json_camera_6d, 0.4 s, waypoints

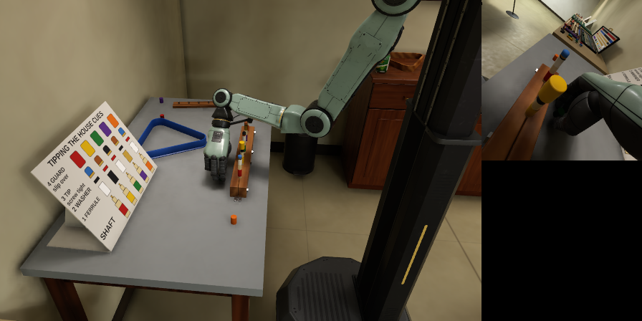R -68 47 1268, -1 83 55, -23 54 -81, 20, tips 19 35 149, 31 75 150, 8 74 150, -13 48 80. Base. Camera 767, 1 -83 -55
{"arm": {"position": [-0.068, 0.047, 1.268], "rotation": [0.972, 0.137, -0.191, -0.235, 0.537, -0.810], "gripper": 0.020, "thumb": [0.019, 0.035, 0.149], "index": [0.031, 0.075, 0.150], "middle": [0.008, 0.074, 0.150], "ring": [-0.013, 0.048, 0.080]}, "base": [0.000, 0.000, 0.000]}

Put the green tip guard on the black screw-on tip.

{"arm": {"position": [-0.068, 0.047, 1.268], "rotation": [0.972, 0.137, -0.191, -0.234, 0.537, -0.810], "gripper": 0.007, "thumb": [0.019, 0.041, 0.149], "index": [0.031, 0.068, 0.150], "middle": [0.008, 0.066, 0.150], "ring": [-0.013, 0.048, 0.080]}, "base": [0.000, 0.000, 0.000]}
